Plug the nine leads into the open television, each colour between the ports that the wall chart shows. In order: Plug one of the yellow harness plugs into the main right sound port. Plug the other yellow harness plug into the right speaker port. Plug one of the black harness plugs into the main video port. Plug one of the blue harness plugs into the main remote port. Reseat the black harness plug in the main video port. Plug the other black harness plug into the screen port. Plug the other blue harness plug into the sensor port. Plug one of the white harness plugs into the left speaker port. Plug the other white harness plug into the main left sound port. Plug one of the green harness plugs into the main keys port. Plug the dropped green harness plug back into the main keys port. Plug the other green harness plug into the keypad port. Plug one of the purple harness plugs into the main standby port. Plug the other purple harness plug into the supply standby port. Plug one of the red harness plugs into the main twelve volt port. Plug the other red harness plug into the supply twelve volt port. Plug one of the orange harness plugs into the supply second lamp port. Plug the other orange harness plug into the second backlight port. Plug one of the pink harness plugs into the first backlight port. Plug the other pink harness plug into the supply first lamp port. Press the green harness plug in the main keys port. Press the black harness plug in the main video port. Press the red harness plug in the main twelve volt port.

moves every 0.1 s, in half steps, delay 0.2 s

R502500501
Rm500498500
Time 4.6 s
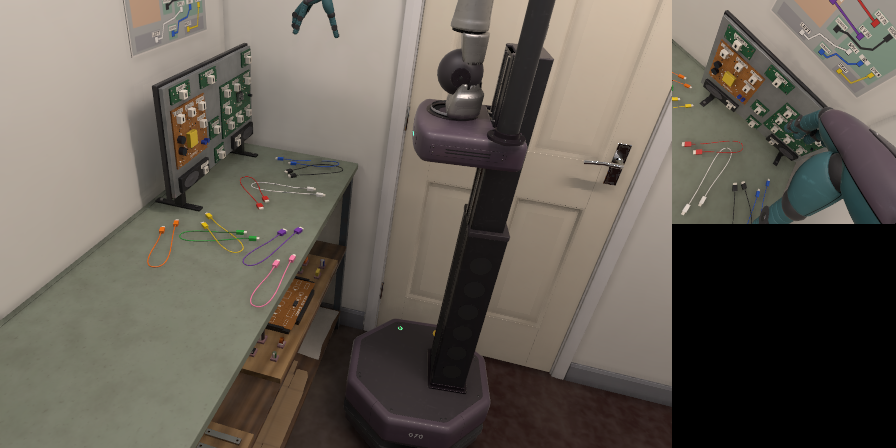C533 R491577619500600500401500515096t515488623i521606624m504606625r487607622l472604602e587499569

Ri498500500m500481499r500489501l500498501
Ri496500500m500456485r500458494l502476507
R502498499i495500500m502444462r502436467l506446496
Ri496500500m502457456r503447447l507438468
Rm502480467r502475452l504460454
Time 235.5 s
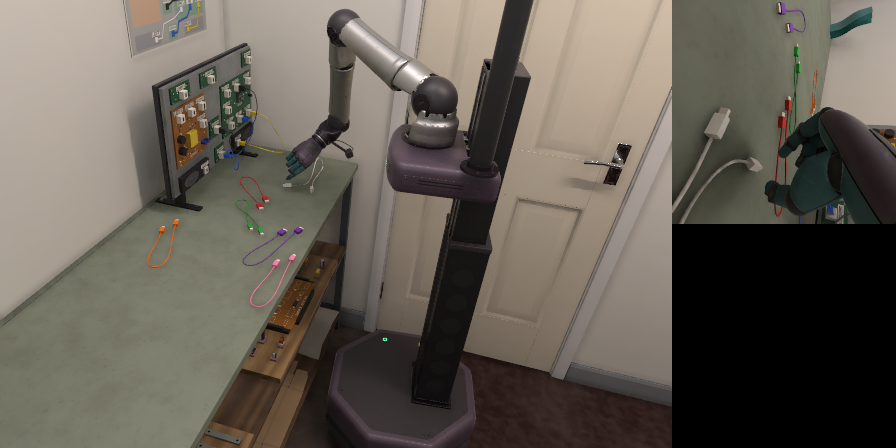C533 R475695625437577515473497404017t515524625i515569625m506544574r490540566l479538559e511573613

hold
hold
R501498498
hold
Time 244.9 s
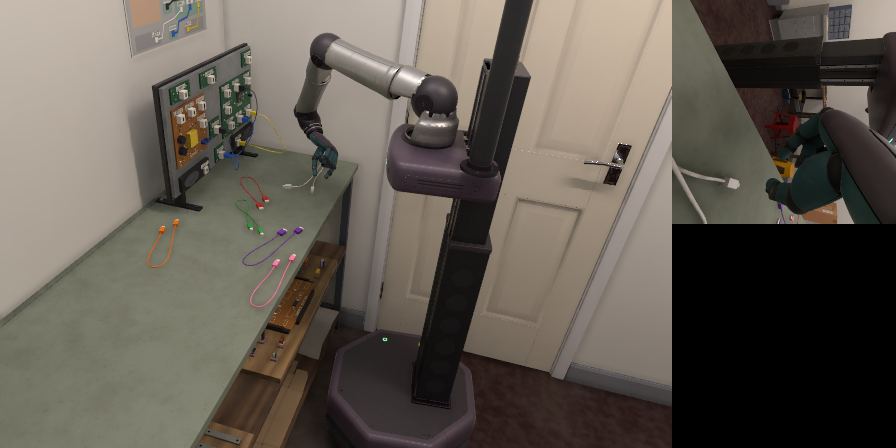C533 R501690621475572436591496460013t515527624i515567626m506543574r490540566l479539560e502586607

R503496491503548497500
R496496493503548497500
R488498495503548497500
R482498495501548498500
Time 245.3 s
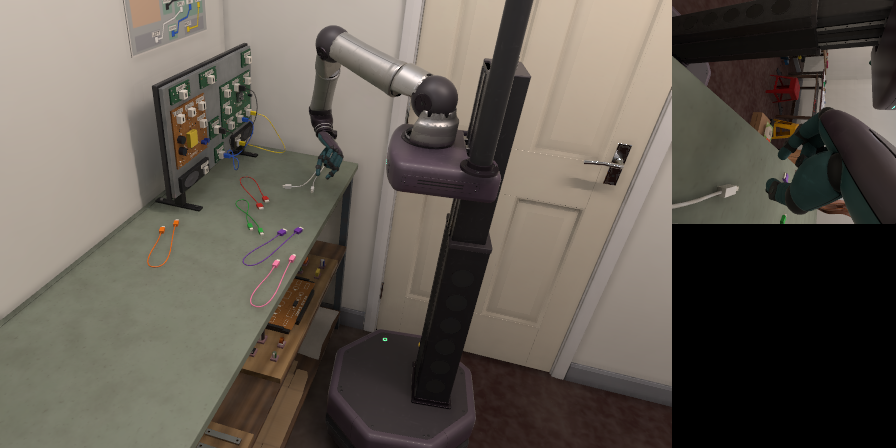C533 R502690620460574445577495437013t515527624i515567626m506543574r490540566l479539560e505581610

R474498497501548498500
R468500499501548498500
R461502501504548499500
R455504503504548499500
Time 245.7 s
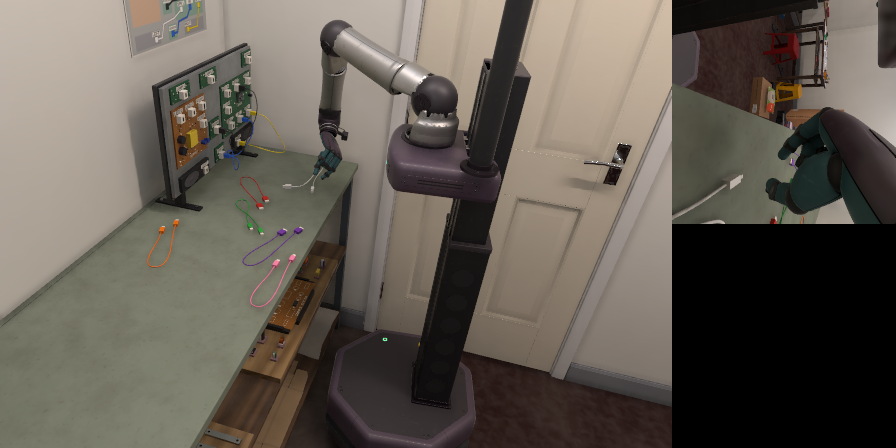C533 R498690620448575459557495418013t515527624i515567626m506543574r490540566l479539560e508579612

R447504503504548499500
R439504506501548498500
R431508508501548498500
R428510509501546498500
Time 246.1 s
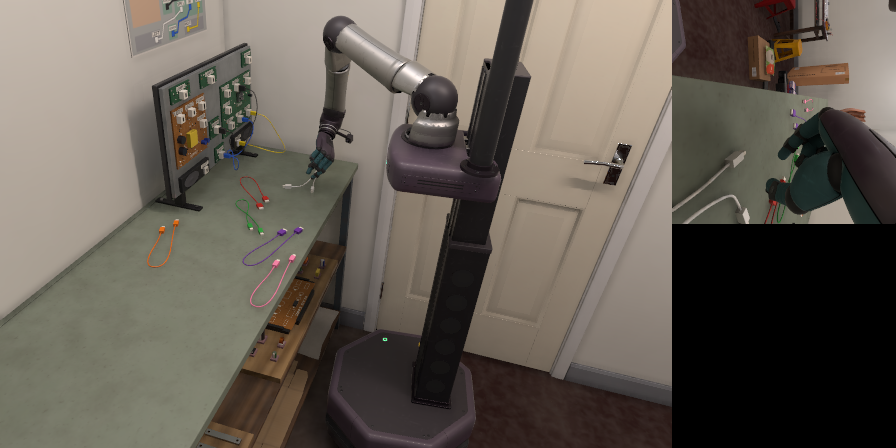C533 R490691621440576475534496406013t515527624i515567626m506543574r490540566l479539560e509576612

R429516509504540499500
R440518508502532499500e489510491
R461516503502520499500
R482508501
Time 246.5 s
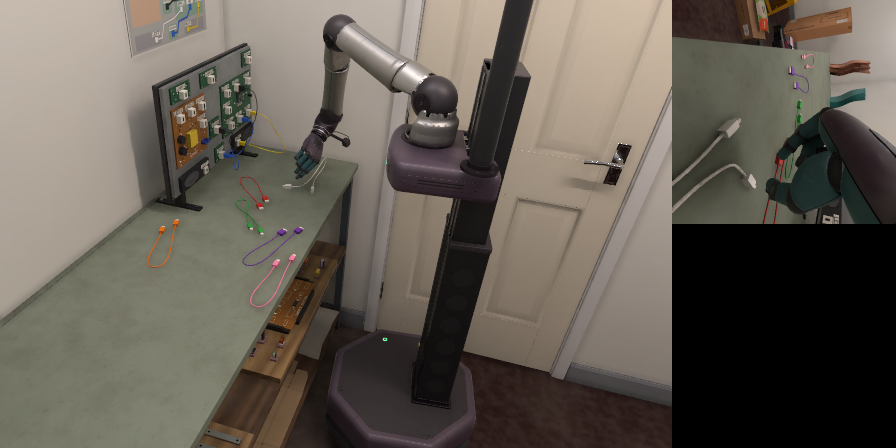C533 R478693624437577491510496401013t515527624i515567626m506543574r490540566l479539560e508576611

hold
hold
hold
R504508499498490509500t500498500i500503500
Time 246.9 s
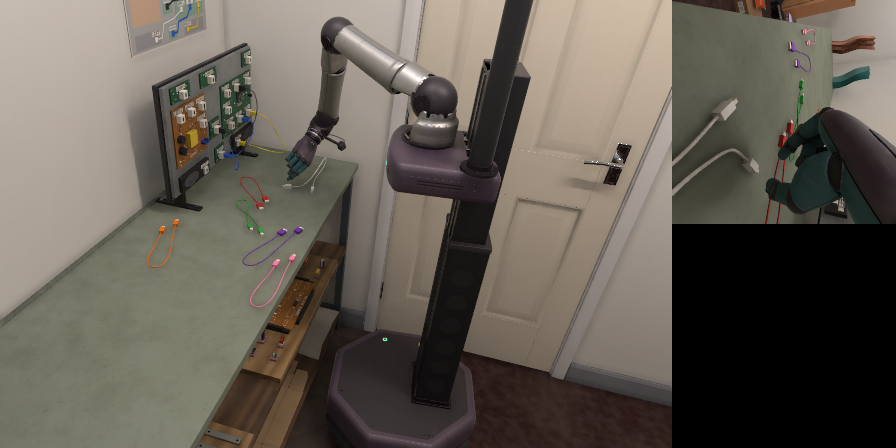C533 R474694624437578496503497400013t515527624i515567626m506543574r490540566l479539560e507577610

R504516501497482518500
R507524502495474526500
R507524504494470529500
R507524504494470529500
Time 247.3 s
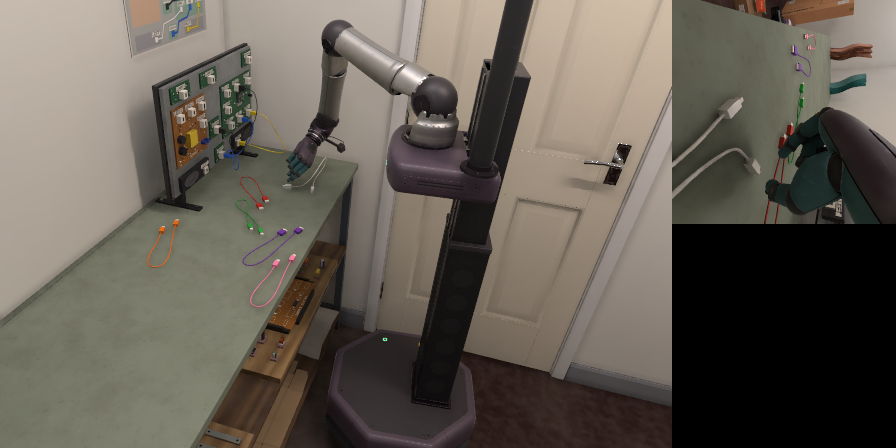C533 R474696624432573490511496401016t515525625i516569626m506543574r490540566l479539560e509582613

R507526504495472526500
R506526500497480520500
R504526499
R501524498
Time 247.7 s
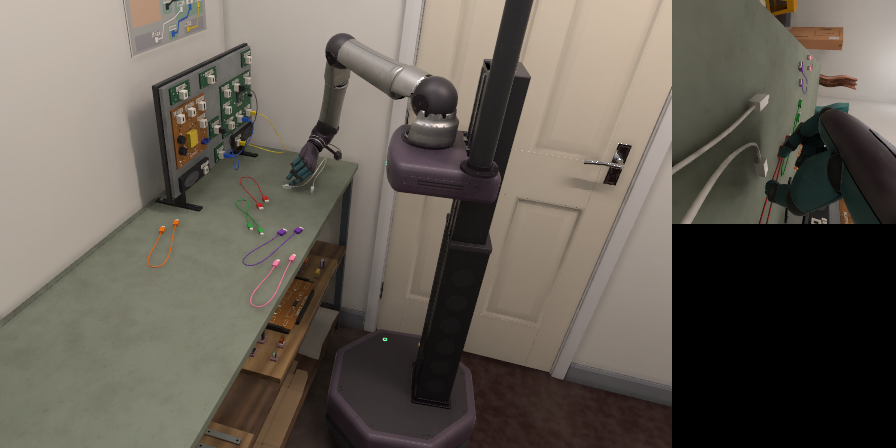C533 R475700625425562476527496404016t515525625i516569626m506543574r490540566l479539560e512592618

R501522498t500506500i500495500
R501518498
R502510499500500500500i500494500
Rt500505500i500494500
